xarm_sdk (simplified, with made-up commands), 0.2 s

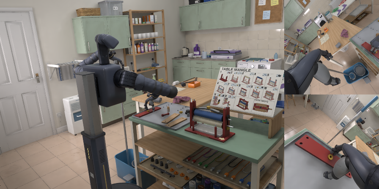R 490 54 39, 0 1 -100, -1 100 1, 68, tips 15 5 125, 23 88 125, 6 87 125, -10 40 66, -21 39 60. L 411 345 388, 0 1 -100, -100 0 0, 75, tips 15 -2 125, 24 -92 125, 6 -92 126, -10 -40 66, -21 -40 59. Base. Camera -815 -1355 701, 63 73 -26, 74 -67 -8
right.set_servo_cartesian([489.8, 53.5, 38.6, 179.5, -0.2, -179.3])
right.set_gripper_position(599)
right.move_thumb(14.8, 4.9, 124.7)
right.move_index(23.4, 87.9, 125.2)
right.move_middle(6.3, 87.2, 125.2)
right.move_ring(-9.8, 39.9, 66.3)
right.move_little(-21.4, 38.8, 59.8)
left.set_servo_cartesian([410.6, 344.7, 388.4, 180.0, 0.4, -90.1])
left.set_gripper_position(666)
left.move_thumb(15.4, -1.8, 124.6)
left.move_index(23.8, -91.9, 125.3)
left.move_middle(6.2, -92.1, 125.6)
left.move_ring(-10.0, -40.2, 66.3)
left.move_little(-21.0, -39.6, 59.4)
base.move(0.0, 0.0, 0.0)

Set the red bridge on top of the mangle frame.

right.set_servo_cartesian([489.1, 66.6, 44.4, 179.7, -0.2, -179.3])
right.set_gripper_position(590)
right.move_thumb(14.9, 5.0, 124.7)
right.move_index(24.4, 87.9, 125.2)
right.move_middle(6.3, 88.2, 125.1)
right.move_ring(-9.8, 39.8, 66.3)
right.move_little(-21.2, 38.8, 59.8)
left.set_servo_cartesian([410.5, 345.2, 388.3, 180.0, 0.4, -90.1])
left.set_gripper_position(667)
left.move_thumb(15.4, -1.7, 124.6)
left.move_index(23.8, -91.9, 125.2)
left.move_middle(6.2, -92.2, 125.6)
left.move_ring(-10.0, -40.3, 66.0)
left.move_little(-21.4, -39.5, 58.7)
